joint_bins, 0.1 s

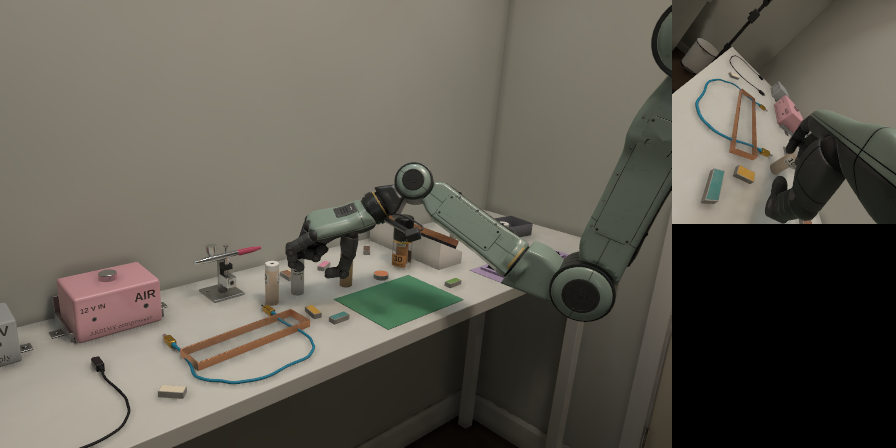R joints -6 7 112 29 -70 -47, 625 171 856, 37 9 -92, 57 76 31, 26, tips 22 25 129, 22 87 131, 8 53 89, -13 48 79. Torso joints 587. Base. Camera 14 966 1280, 55 -78 -31, -81 -58 3

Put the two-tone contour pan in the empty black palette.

135 139 118 137 119 116 60 128 128 128 128 128 128 128 128 128 128 128 128 128 128 128 128
